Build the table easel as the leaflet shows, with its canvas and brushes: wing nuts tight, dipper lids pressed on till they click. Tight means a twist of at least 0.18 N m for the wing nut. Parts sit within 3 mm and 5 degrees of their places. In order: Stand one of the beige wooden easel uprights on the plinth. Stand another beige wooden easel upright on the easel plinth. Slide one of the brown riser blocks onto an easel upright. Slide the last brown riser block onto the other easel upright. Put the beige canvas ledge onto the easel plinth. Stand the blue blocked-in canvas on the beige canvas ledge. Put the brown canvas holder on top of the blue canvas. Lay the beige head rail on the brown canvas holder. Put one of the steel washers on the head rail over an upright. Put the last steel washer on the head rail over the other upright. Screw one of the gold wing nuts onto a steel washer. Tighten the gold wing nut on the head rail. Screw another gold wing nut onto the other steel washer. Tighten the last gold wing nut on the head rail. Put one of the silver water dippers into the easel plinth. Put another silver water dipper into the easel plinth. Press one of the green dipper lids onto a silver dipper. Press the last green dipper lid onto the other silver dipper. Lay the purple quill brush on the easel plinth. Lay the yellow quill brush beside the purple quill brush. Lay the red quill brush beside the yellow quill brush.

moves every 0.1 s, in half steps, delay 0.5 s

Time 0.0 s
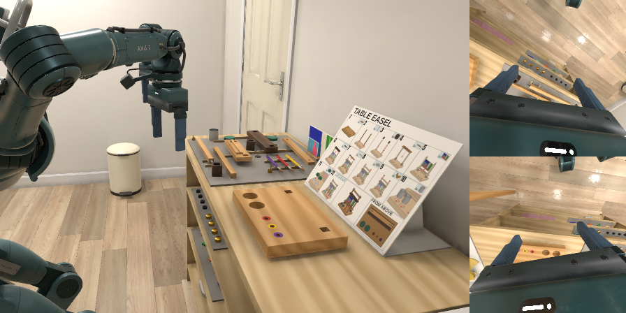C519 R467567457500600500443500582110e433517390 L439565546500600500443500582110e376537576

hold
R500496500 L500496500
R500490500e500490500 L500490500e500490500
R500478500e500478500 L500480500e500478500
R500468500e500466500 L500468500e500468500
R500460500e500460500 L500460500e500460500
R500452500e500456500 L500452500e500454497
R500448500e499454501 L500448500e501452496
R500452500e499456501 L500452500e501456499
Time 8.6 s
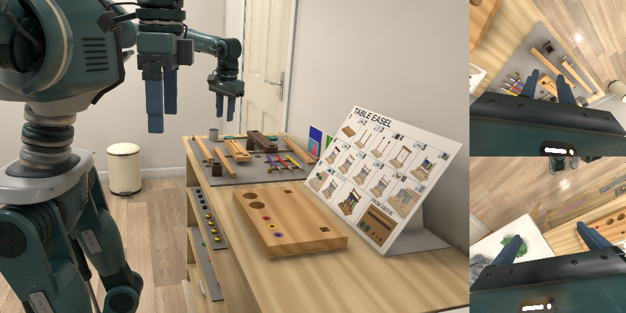C519 R477538392500600500501500600110e426465339 L495576547496599514421488560036e441510588

L463550597526452489500
L464552595527454488500
L469554586529458486500
L472554574530462488500
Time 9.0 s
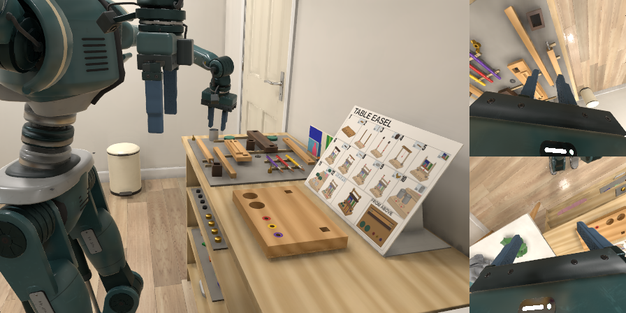C519 R477538392500600500501500600110e426465339 L488588568493596526404486526036e431513591

L484546546524474491500
L493534521517486495500e526510495
L497518506509494497500e521500496
Le507496499
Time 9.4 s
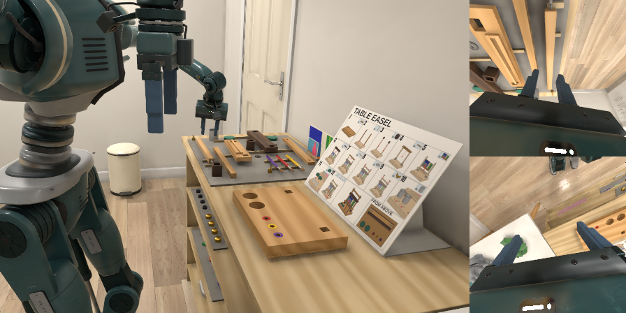C519 R477538392500600500501500600110e426465339 L480600588489590542401493489036e426514592

hold
hold
L500516500
L499530501
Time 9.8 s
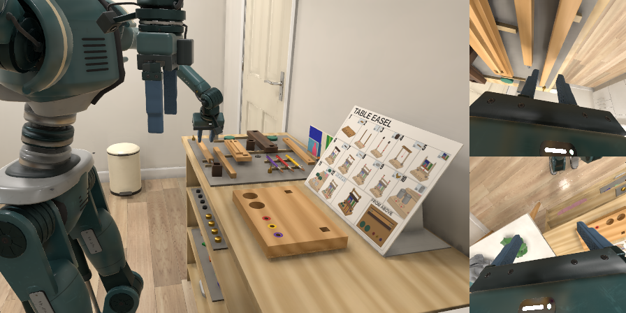C519 R477538392500600500501500600110e426465339 L478608595487584552403500476036e430516591

L497540503
L500542500
L500534500
L500522500
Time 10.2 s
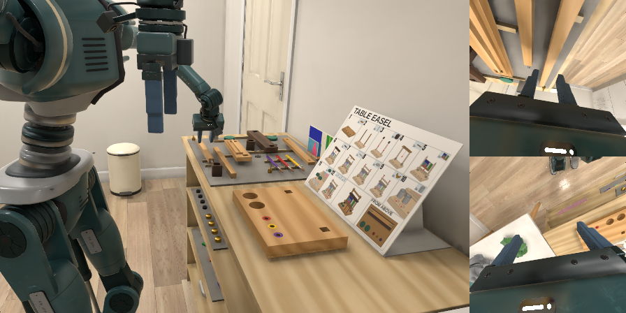C519 R477538392500600500501500600110e426465339 L478609595487585552403500476036e431516591

L500512500
hold
hold
hold
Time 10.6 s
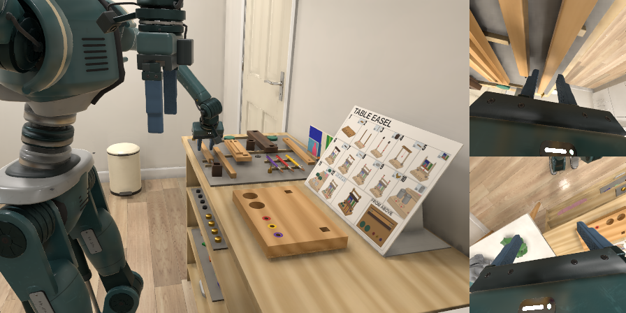C519 R477538392500600500501500600110e426465339 L478617595487584552403500475036e435519590

L500498500500500500464
hold
L500500500
hold
hold
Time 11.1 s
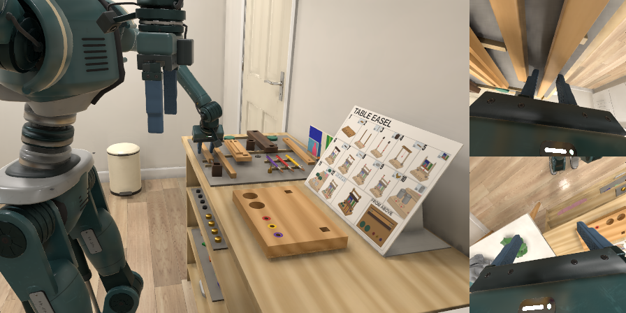C519 R477538392500600500501500600110e426465339 L478619595487585552403500476036e436519589

hold
L500486500
L500458500
L504440493497500497500
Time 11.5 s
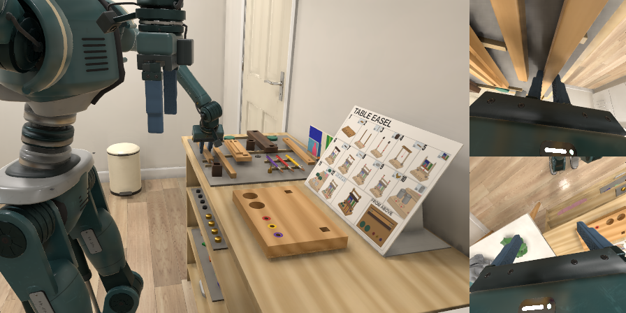C519 R477538392500600500501500600110e426465339 L478618595487585552403500476019e436519589

L510444479490500496500
L524452455483500497500
R500500500 L538456430477500497500
L548458412475500494500
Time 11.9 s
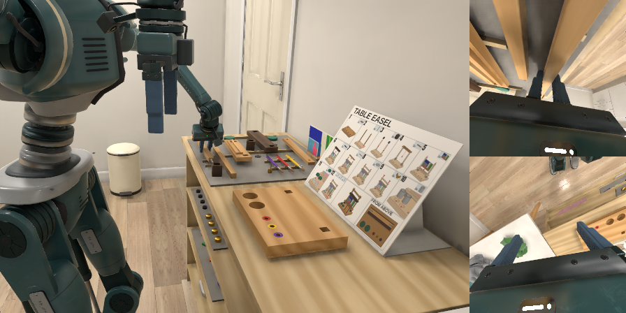C519 R477538392500600500501500600110e426465339 L478613595487585552403500476019e434518590

L551462406476498492500
L553466405476498492500
L553470405475500494500
L554470403476500495500
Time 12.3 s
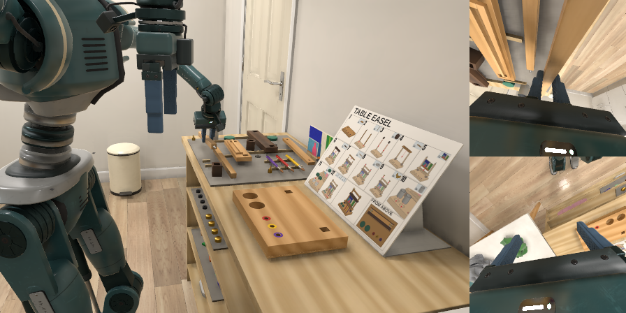C519 R477538392500600500501500600110e426465339 L484602583491591539403500476019e430515591

L554470403477500494500e550494483
L554472403476500492500e550494480
L553472402475500494500e549496478
L551472403475500494500e549498476
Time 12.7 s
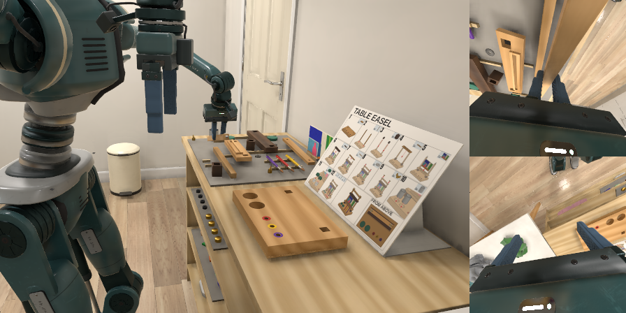C519 R477538392500600500501500600110e426465339 L495595563495597522403501475019e437515589

L554470403475500491500
L554472403473500492500
L554472403475500494500
L556472402473500492500
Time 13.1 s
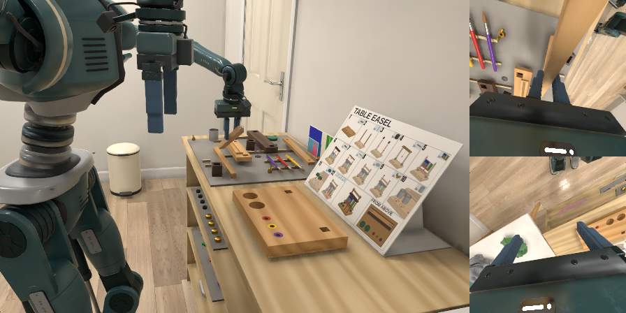C519 R477538392500600500501500600110e426465339 L505590544499600507403500475019e449514585

L556472402473500492500
L554474403473500492500
L556474402473500492500
L556476402473500492500
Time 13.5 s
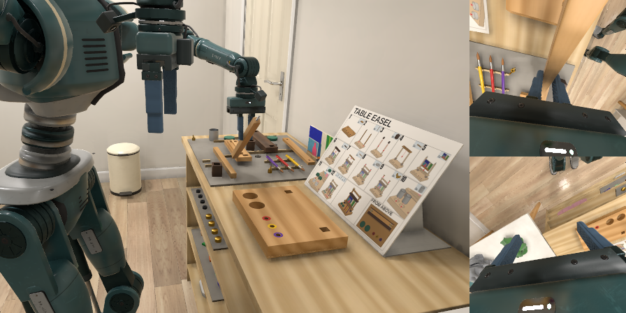C519 R477538392500600500501500600110e426465339 L517583523504599488403500475019e459515579

L556478402472500491500e541510453
L556480402472500491500
L556480402472500491500
L556482402473500492500
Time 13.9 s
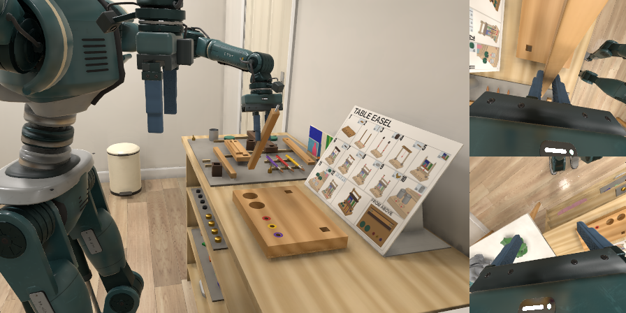C519 R477538392500600500501500600110e426465339 L529578502508595468403500474019e469517570

L559482402473498492500
L557486401472498491500
L559488402472500491500
L554496409472500491500
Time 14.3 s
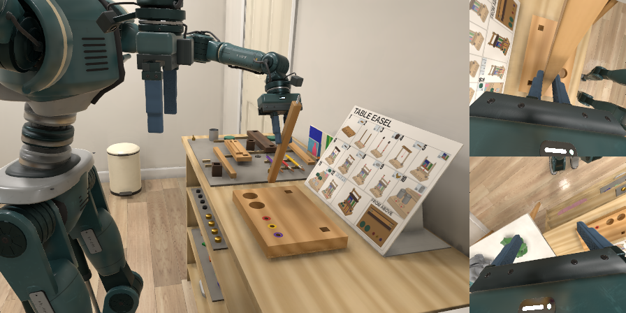C519 R477538392500600500501500600110e426465339 L542573478514584447403500475019e478520559

L550504416471500490500
L537514437475500491500
L520520466483498494500
L507518490492498497500
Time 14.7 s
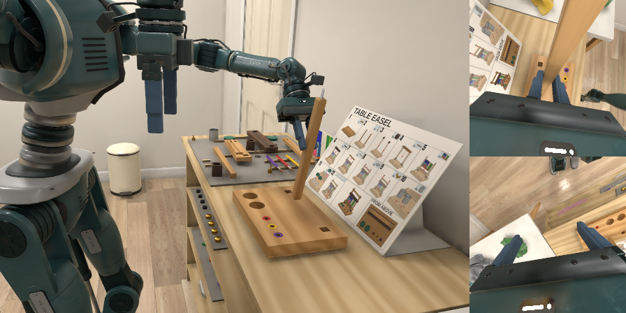C519 R477538392500600500501500600110e426465339 L553570459518573433403500474019e485526543

L501510499
hold
hold
hold
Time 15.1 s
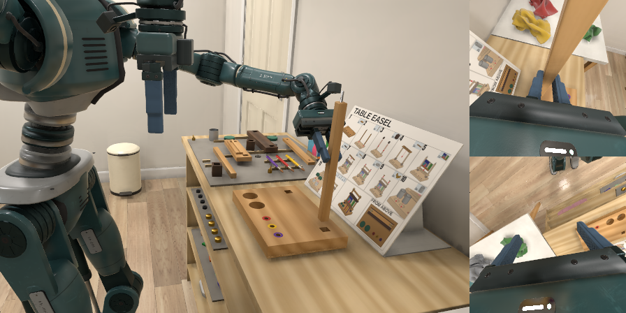C519 R477538392500600500501500600110e426465339 L561572446521558422403500474019e486534530

L499502501
L497506503
L497510503499502501500
L499512501
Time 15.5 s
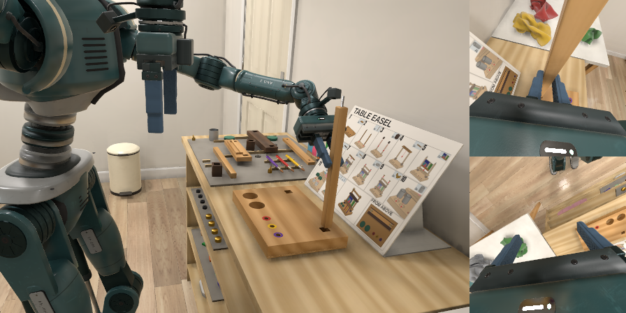C519 R477538392500600500501500600110e426465339 L561573445522557421404500474019e486535529

L499512499
L499510499
L500510500
L500512500
L500512500
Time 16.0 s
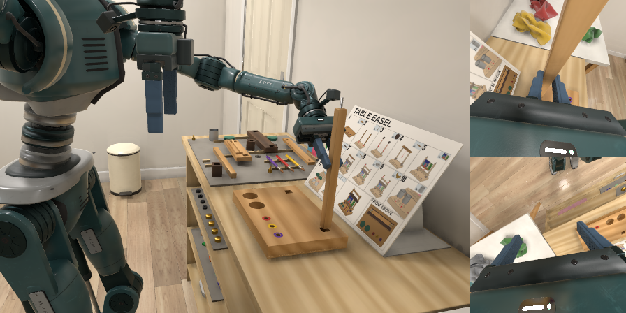C519 R477538392500600500501500600110e426465339 L561575446521557421403500474019e486536529

L500510500
L500510500
L500512500
L500512500
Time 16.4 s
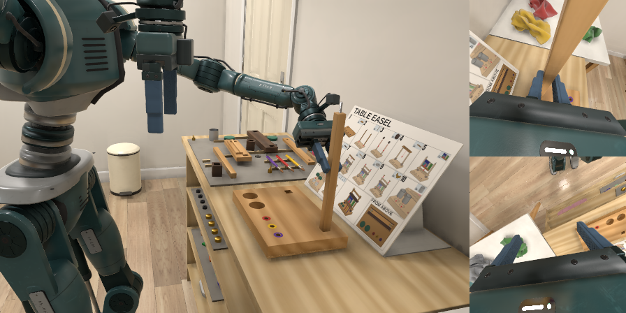C519 R477538392500600500501500600110e426465339 L561578446521557420403500474019e485537528

L500510500
L499510501
L499512501
hold
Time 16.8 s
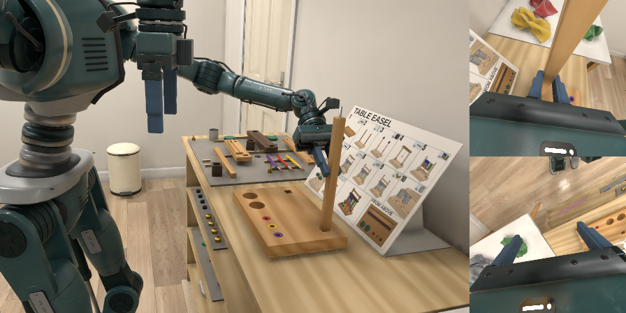C519 R477538392500600500501500600110e426465339 L561580446521557420403500474019e485538527

L500504500
hold
hold
L500500500
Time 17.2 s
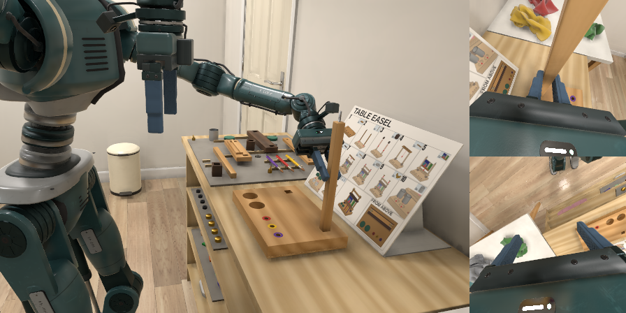C519 R477538392500600500501500600110e426465339 L561582446521557420403500474019e485540526

hold
hold
hold
L500500500500500500517
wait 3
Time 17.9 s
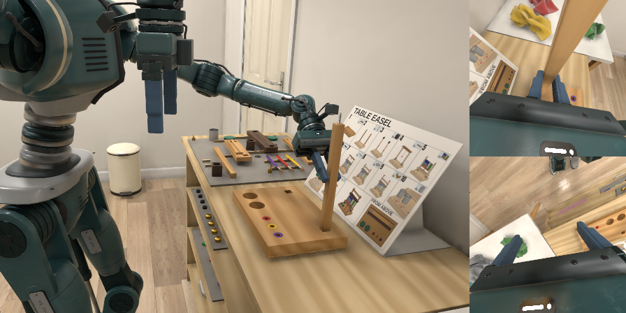C519 R477538392500600500501500600110e426465339 L561583445521557420403500474019e485540526

L498496507
L492484527
L488472548
L485460559
L485462562498496507500
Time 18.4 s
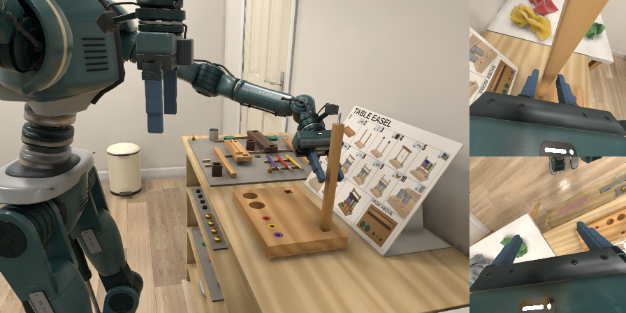C519 R477538392500600500501500600110e426465339 L561583445521557420403500474036e485540526

L489480561494484523500
L497504564491474537500
L504528576488468545500
L508544589488466548500
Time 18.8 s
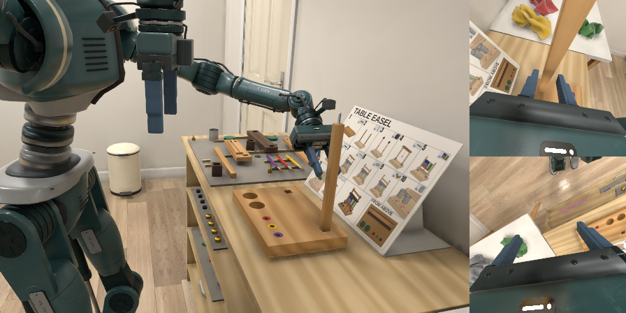C519 R477538392500600500501500600110e426465339 L558577454521557421403500474036e483538537

L509556596488466548500
L509560599488464548500
L506562599488464548500
L497562600489466546500
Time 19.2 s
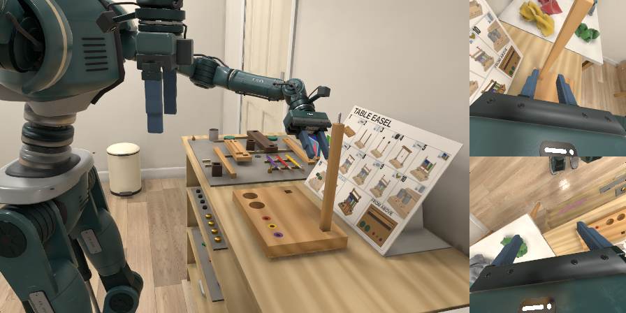C519 R477538392500600500501500600110e426465339 L557576466521557421410481462036e479537547

L484558599489466546500
L468552597488464548500
L453544595488464548500
L437538594489466546500
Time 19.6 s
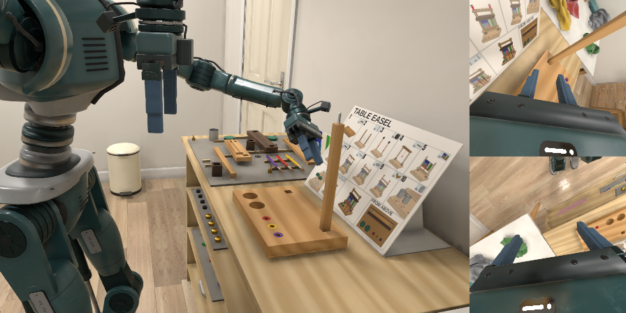C519 R477538392500600500501500600110e426465339 L559588487521557421436447444036e476541550

L425528586491466545500
L415522582491468545500
L408514577489468544500
L407508573489466544500
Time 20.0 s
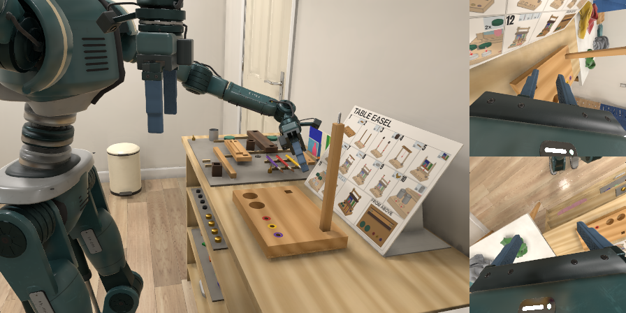C519 R477538392500600500501500600110e426465339 L553601511522558421480424438036e470544557

L407500573491466545500
L411490572491466548500
L417478566491464548500
L424470559493462548500
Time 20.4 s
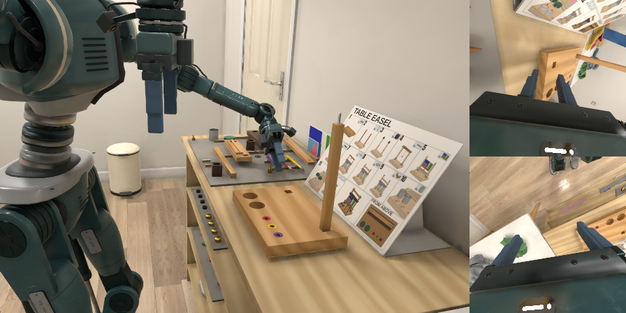C519 R477538392500600500501500600110e426465339 L538606527521559422516419443036e455542573

L434468552496462548500
L448472544498462547500
L461486535500462547500
L471502528503462547500
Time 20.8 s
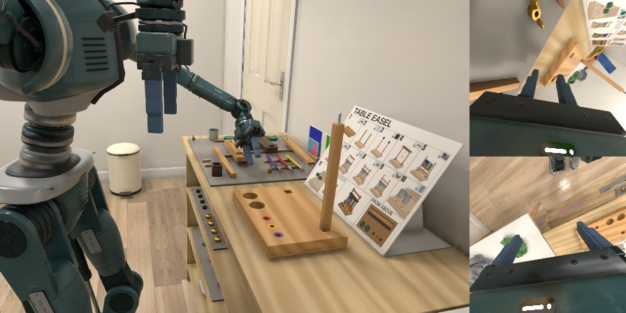C519 R477538392500600500501500600110e426465339 L518605543521561424556428458036e439533585

L478516521506460544500
L483528517508458543500
L490534513511458540500
L494536508511462534500
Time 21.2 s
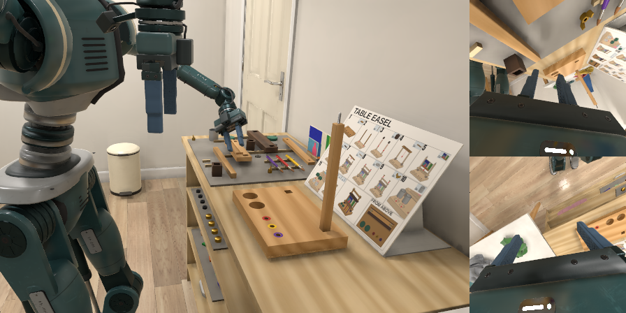C519 R477538392500600500501500600110e426465339 L504598554520568429589457484036e429523591

L499532504508472526500
L499524501505484514500
L499512501503492506500
hold
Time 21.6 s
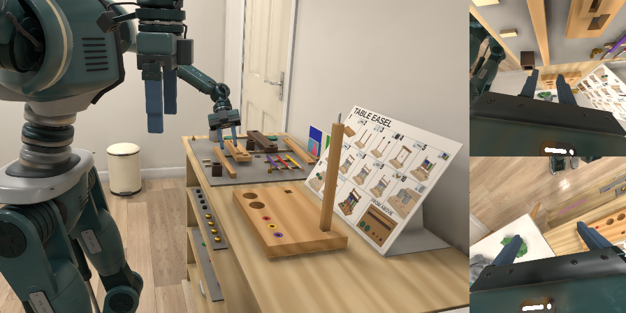C519 R477538392500600500501500600110e426465339 L500603558517576437598484508036e427521591

L500500500
hold
L501506499
L501520499
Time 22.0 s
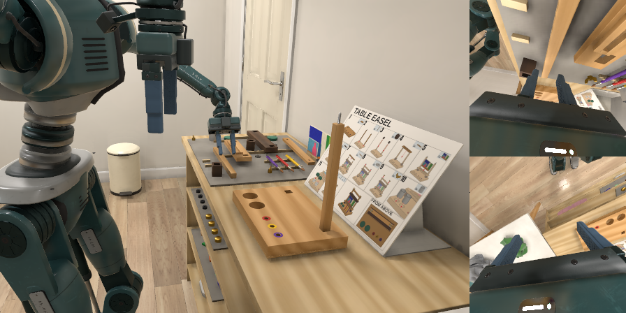C519 R477538392500600500501500600110e426465339 L500609558515582445597499525036e429522591

L500534500
L500542500e520520492
L500542500500502500500e520518492
L500532500
L500520500
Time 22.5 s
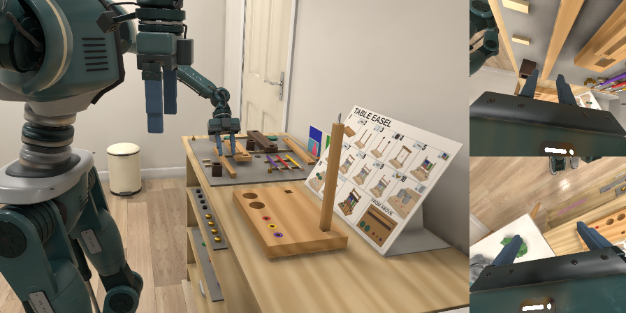C519 R477538392500600500501500600110e426465339 L500611558516582445597499526036e429523590

L500508500
hold
hold
L500500500500500500464
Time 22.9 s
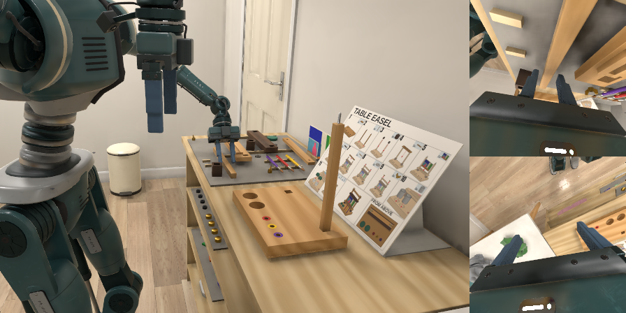C519 R477538392500600500501500600110e426465339 L500619558515582444597499525036e433527589

hold
hold
hold
hold
hold
